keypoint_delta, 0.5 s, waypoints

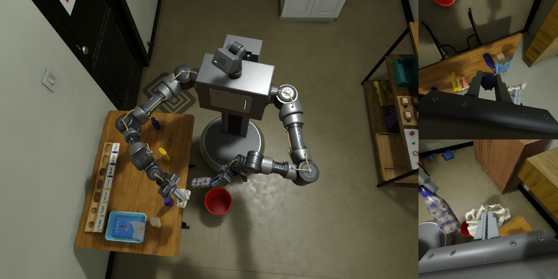R -206 1325 225, 54 71 -46, -42 -25 -87, 2. L -43 1362 308, -64 73 -23, -31 -52 -80, 28. Base. Camera 2344, -5 93 37, 100 5 0

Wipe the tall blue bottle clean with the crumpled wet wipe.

R499500500499499497503501504 L500500500503507511495494491 B500500473
